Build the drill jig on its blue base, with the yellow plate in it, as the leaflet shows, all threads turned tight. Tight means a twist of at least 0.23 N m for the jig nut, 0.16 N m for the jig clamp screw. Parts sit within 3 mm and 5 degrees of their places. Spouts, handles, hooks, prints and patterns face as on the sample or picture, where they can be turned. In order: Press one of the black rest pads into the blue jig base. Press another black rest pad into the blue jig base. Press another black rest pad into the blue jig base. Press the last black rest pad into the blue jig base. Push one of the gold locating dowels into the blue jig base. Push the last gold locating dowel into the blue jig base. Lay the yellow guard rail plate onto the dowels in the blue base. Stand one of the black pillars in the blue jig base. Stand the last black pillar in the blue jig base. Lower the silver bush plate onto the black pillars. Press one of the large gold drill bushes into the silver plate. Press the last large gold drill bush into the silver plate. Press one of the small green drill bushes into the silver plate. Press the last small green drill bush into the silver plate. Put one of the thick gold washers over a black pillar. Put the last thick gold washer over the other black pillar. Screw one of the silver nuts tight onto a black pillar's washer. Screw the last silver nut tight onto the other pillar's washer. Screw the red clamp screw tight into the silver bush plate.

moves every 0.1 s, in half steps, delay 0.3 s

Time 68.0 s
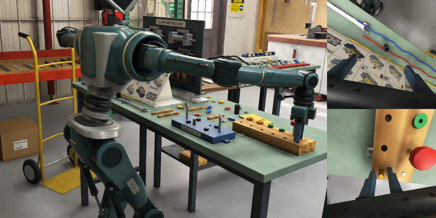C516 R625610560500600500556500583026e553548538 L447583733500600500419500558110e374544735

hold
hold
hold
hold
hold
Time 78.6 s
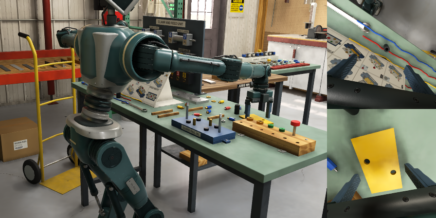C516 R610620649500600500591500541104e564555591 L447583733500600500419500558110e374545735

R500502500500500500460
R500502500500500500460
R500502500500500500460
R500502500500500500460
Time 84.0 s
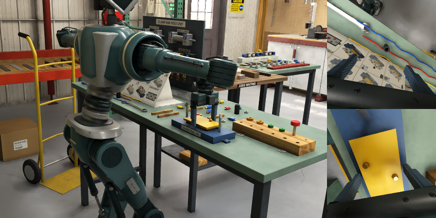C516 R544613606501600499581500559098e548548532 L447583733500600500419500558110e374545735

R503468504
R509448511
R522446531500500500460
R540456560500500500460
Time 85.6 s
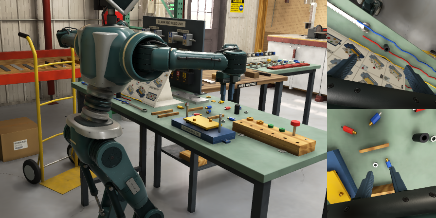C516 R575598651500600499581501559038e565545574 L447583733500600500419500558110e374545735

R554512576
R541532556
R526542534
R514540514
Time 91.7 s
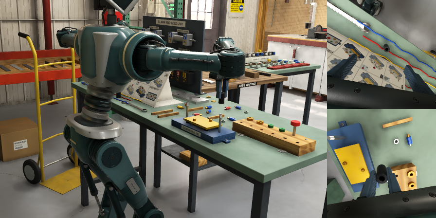C516 R563588620501600500581499559023e557542545 L447582733500600500419500558110e374545735

R486494405
R489520428498500502500
R493532459
R498528484
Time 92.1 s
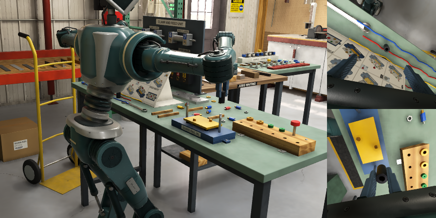C516 R559582597501600501581499559023e542542525 L447583733500600500419500558110e374545735

R498516498
R500506500
hold
hold
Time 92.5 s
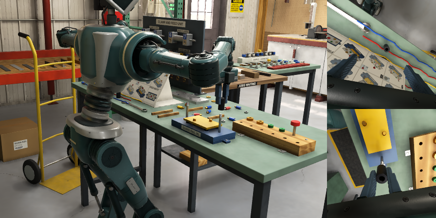C516 R558587587500600500581500559023e533543517 L447582733500600500419500558110e374545735

R501504504
R501510506
R499516506498500500500
R499516504
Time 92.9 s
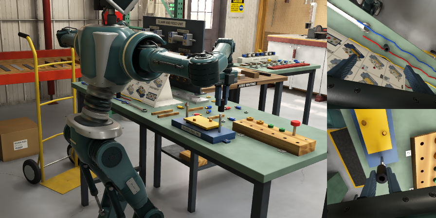C516 R558588587500600500581500559023e533543517 L447583733500600500419500558110e374545735

R500514502
R500510500
R500506500
hold
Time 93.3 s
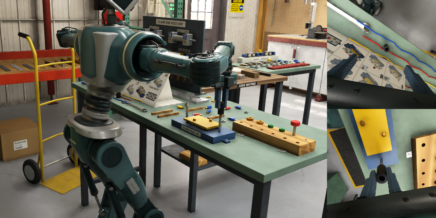C516 R558591588501600499581500559023e534544518 L447583733500600500419500558110e374545735

hold
hold
R500506500
R500518500
R500534500
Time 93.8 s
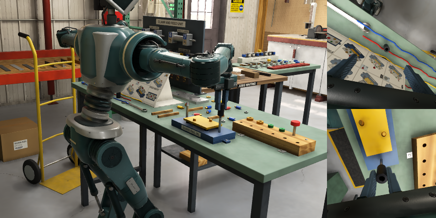C516 R558592588501600499581500559023e534544518 L447583733500600500419500558110e374545735

R500546500
R500552500
R500550500500498498500
R500544500
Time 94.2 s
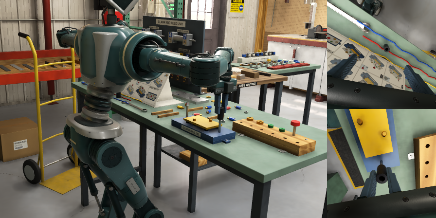C516 R558597588500600499581500559023e533544518 L447583733500600500419500558110e374545735

R500536500
R500524500
R500516500
R500508500
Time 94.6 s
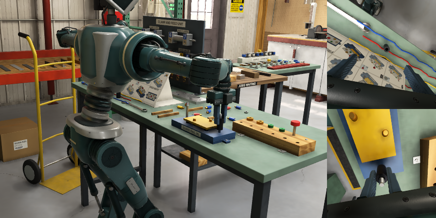C516 R558607588501600499580500559023e534544518 L447583733500600500419500558110e374545735

hold
hold
R500508500498500502510
R500508500498500500508
hold
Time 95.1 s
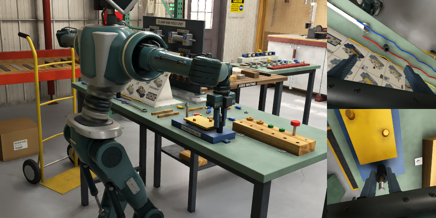C516 R558609588501600499580499559023e534544518 L447583733500600500419500558110e374545735

hold
R498492498 L496500501500500500460
R500482500 L489500507500498500460
R500466500 L478508511500496500460
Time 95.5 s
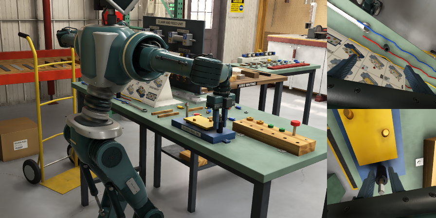C516 R558611588501600498580500559031e534544518 L447583733500600500419500558110e374545735

R498450502 L470524514500494500460
R492430501502502502500 L474550513502496500460
R484414500 L485576506502498500460
R478412499 L496584501500500500500
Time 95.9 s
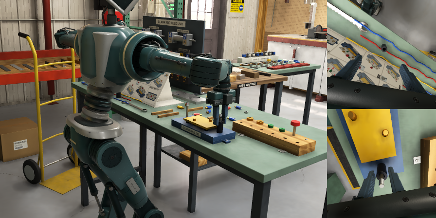C516 R558606588502600498580500559031e534544518 L444584735500600500418500557083e372545733

R476420499502500500500 L500578500
R480438499502500502500 L500558500
R486458498 L500538500
R492476499 L500520500
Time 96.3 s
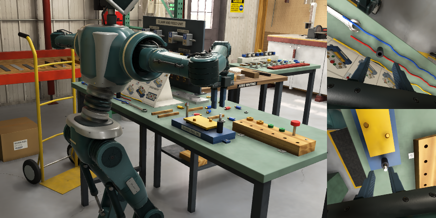C516 R554589588501600499581500559031e532543517 L441599736500600500417500556047e367547729

L500508500
R500498500
hold
hold
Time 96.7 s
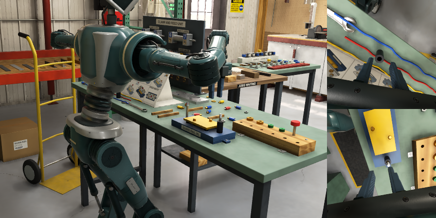C516 R552581588500600500581500559031e532543517 L441606736500600500417500556038e367546729

L502506498
L504514499
L506528497
L506538497
L502538498
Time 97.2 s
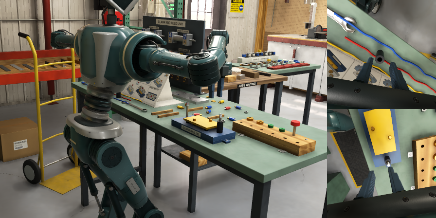C516 R552581588500600500581500559031e533543517 L442607736500600500417500556038e367546729

L500532500
L500522500
L500514500
L500506500
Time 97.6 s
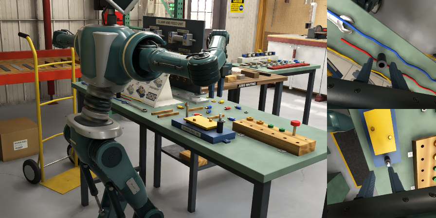C516 R552581588500600500581500559031e533543517 L443614735500600500417500556038e368546731

hold
hold
L500500500500500500461
hold
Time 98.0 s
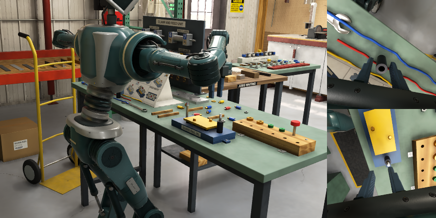C516 R552581588500600500581500559031e533543517 L443617735500600500417500556038e369546731

hold
hold
hold
hold
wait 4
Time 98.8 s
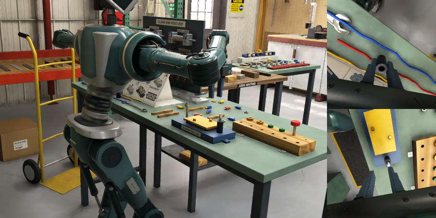C516 R552581588500600500581500559031e533543517 L443617735500600500417500556022e369546731

L500488500
L502474498
L514456488
L530442474
L553446455
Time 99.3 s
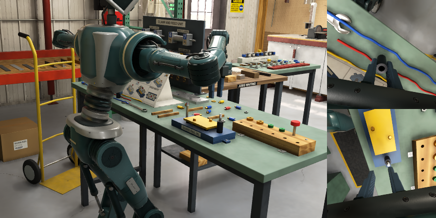C516 R552581588500600500581500559031e533543517 L443616735500600500417500556022e369546731

L569462437
L579472424
L581476422
L579478420e631476548
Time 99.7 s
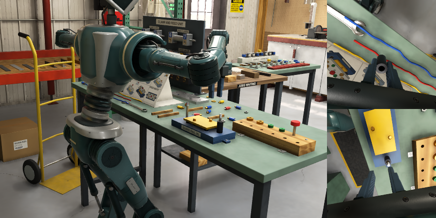C516 R552581588500600500581500559031e533543517 L448606730500600500417500555022e373545735

L577478420
L576476417
L574476415
L572476415e640474497
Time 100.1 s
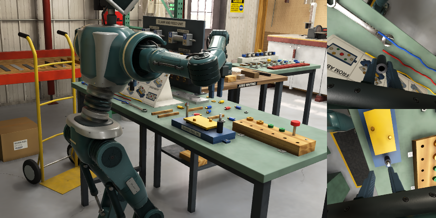C516 R552581588500600500581500559031e533543517 L464601714499600500417499556022e397542747

L572476415e638472482
L568476414e629474471
L566478412e625476458
L567478410500500498500
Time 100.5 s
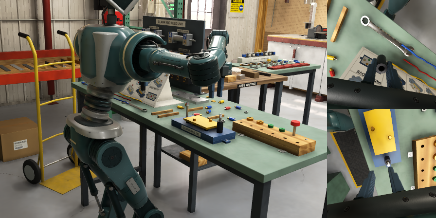C516 R552581588500600500581500559031e533543517 L480596697499600500417499556022e427537750

L567476408
L565476410
L562476412
L565476410
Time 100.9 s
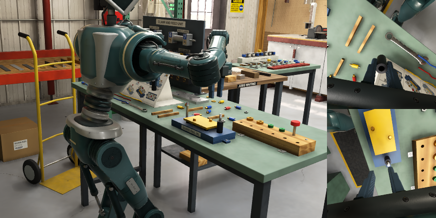C516 R552581588500600500581500559031e533543517 L494591678500600500417499555022e453531741

L565476410
L565476410
L565478410e561484409
L565478410e553484406
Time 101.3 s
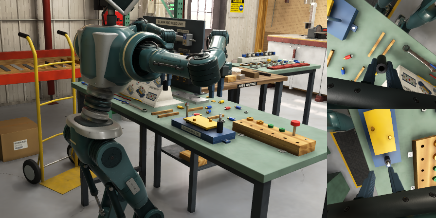C516 R552581588500600500581500559031e533543517 L507586659500600500417499556022e474528726

L564484414
L554504427
L539528447
L522536473
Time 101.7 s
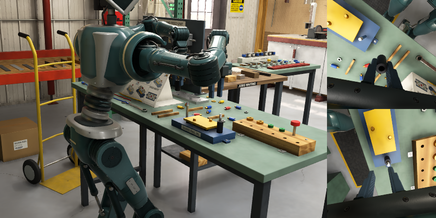C516 R552581588500600500581500559031e533543517 L520582640499600500417499555022e487525707

L509530491
L502516500
hold
hold
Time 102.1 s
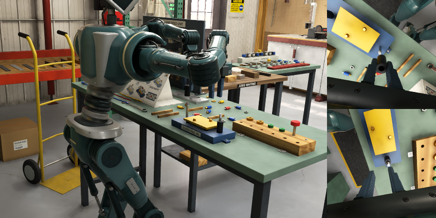C516 R552581588500600500581500559031e533543517 L529585628500600500417499556022e493528694

L500508498
L501516496
L501520496
L501520496
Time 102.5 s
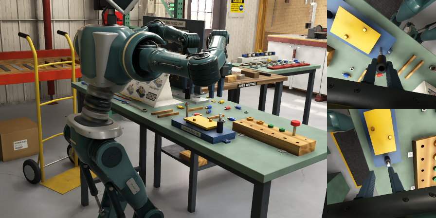C516 R552581588500600500581500559031e533543517 L529588628500600500417500556022e493529694

L500522498
L500528500
L500538500
L500548500
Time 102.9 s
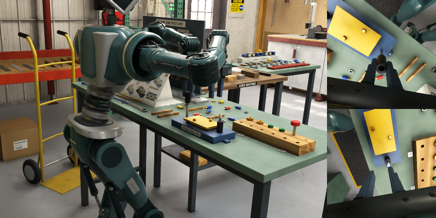C516 R552581588500600500581500559031e533543517 L529592627500600500417500556022e494531693

L500552500
L502552502
L500544502
L500534500
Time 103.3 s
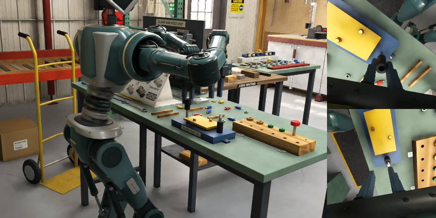C516 R552581588500600500581500559031e533543517 L529600627500600500417500556022e494535693

L500524500
L500516500
L500510500
hold
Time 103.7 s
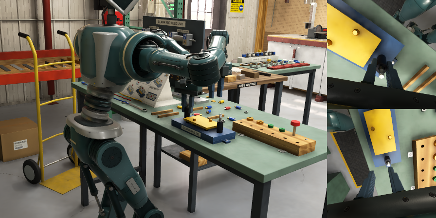C516 R552581588500600500581500559031e533543517 L529609627500600500417500555022e495539693

hold
L500508502500500500510
L500508502500500500509
hold
hold
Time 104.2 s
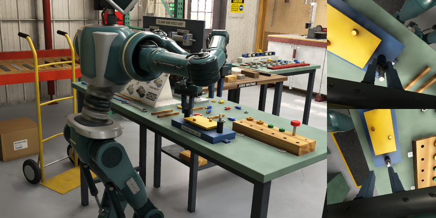C516 R552581588500600500581500559031e533543517 L529610627500600500417500555022e495540692

L500492498
L500484498
L500468500
L500448500
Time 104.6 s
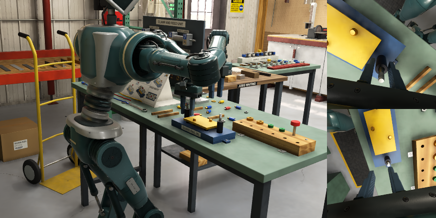C516 R552581588500600500581500559031e533543517 L529611627500600500417500555031e495541693

L497428504
L492414511
R501502506500500500540 L480410526
R502504516500500500540 L466416542
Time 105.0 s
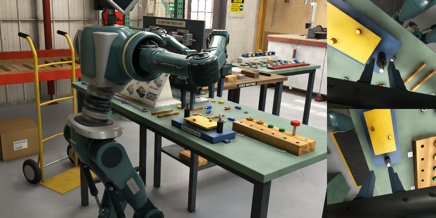C516 R552581588500600500581500559031e533543517 L529603627500600500417500555031e495537693

R505510537500502500540 L454434560
R508516560500506500540 L443456575
R511522580500508500540e568496564 L436478582e469490550
R513524597500508500540e574492581 L434494586e442492587
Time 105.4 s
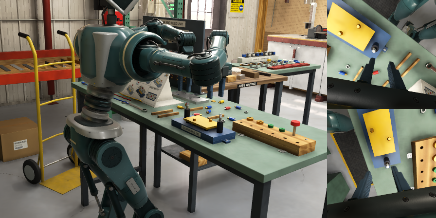C516 R552581590500600500581500559051e534543518 L524585634501600500417500556031e491528699

R516526605500508498537 L432500588
R516528607500508498500 L432502588
R514528609502510500500 L432502586
R514528607502510500500 L432502586
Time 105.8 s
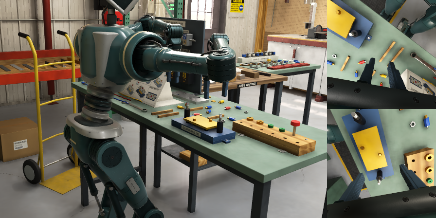C516 R555586607500600500584501554087e547542531 L511580651501600500417501556031e481524716

R514528607500508498500 L432502586
R516530607500508498500 L432502586
R516528607502510498500 L434502586e390514556
R516528607502510500500 L434500586e381512547
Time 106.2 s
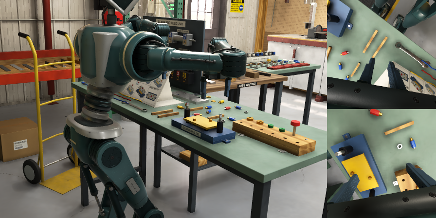C516 R558591629500600500587500548110e560543552 L497580669501600500417501555031e464526734

R516528607500508500500 L434500586e372518539
R516528607500508498500 L432500586e369526527
R516528607502510498500 L432502586500500502500e363528516
R516528605502510500500 L432500586e365526500
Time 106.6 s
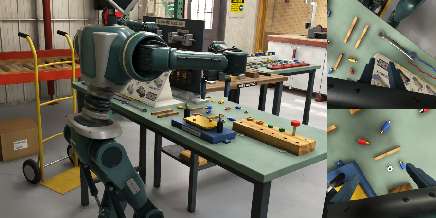C516 R561597652500600499590501543110e565545574 L483581686501600500417501556031e441529746

R515526599502508500500 L432500588e364530488
R514522589502506498500 L432500588e372530475
R511518570500506498500 L432502586e376528465
R508512545 L434500584
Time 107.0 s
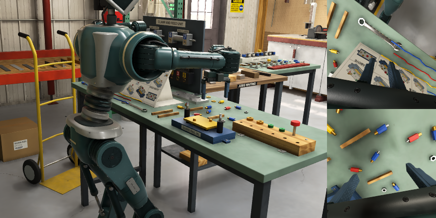C516 R564603674500600499593501536110e564548596 L469581704500600500417501556031e413534749

R507506525 L439500581
L446500569
L458500555
L471500536
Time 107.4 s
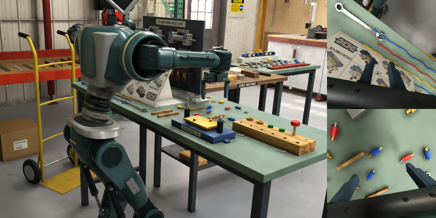C516 R565606687500600499594500533110e558549612 L455581722500600499417501555031e386540743

L483500520
hold
hold
hold
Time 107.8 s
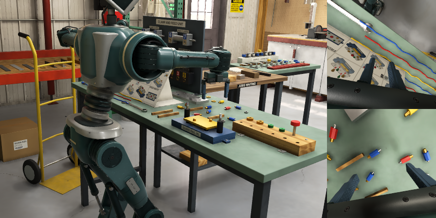C516 R566606688500600500594500533110e558550613 L447581732500600500417500556031e375544736

hold
B500500501
B503504510
B508510526
B513517543
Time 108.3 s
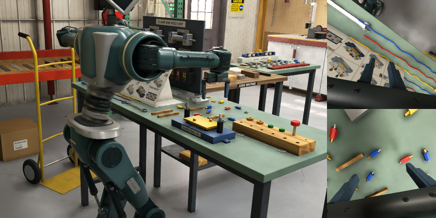C516 R566606688500600500594500533110e558550613 L447581733500600500417500556031e374544735

R497502506 B517522557
L500502502 B519526564
B519527566
B517524561
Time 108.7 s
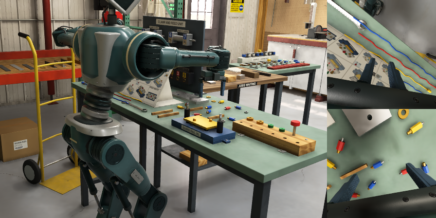C516 R561606700500600500592500540110e558550625 L440581737500600500413500550031e366544735

B514520551
B510513535
B505506515
hold
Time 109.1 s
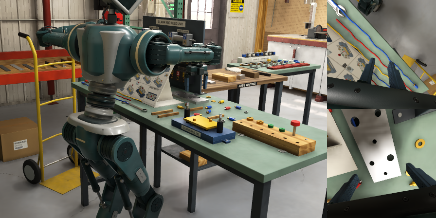C516 R543607734500600499583500556110e554550659 L417581748500600500406500533031e346544732

hold
hold
hold
hold
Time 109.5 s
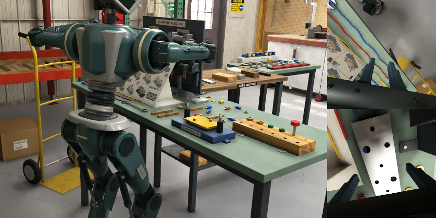C516 R536607744501600499579500561110e552550671 L409581750500600500404500527031e339544730

hold
R500510500
R500522500
R498540499
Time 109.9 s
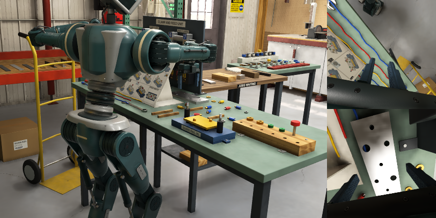C516 R536607744500600500579500561110e552550670 L410581750500600500404500527031e339544730

R499554497
R499558497
R500550500
R500534500
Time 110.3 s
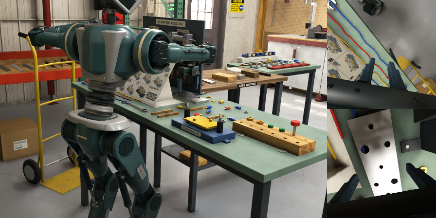C516 R536612744500600500579500561110e552552671 L409581750500600500404500527031e339544730

R498520499
R500508500
hold
hold
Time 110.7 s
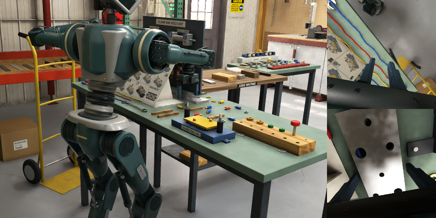C516 R536621744500600500579500561110e551557671 L409581750500600500404500527031e339544730

R500500500500500500460
R500500500500500500460
R500500500500500500460
R500500500500500500460
R500500500500500500490
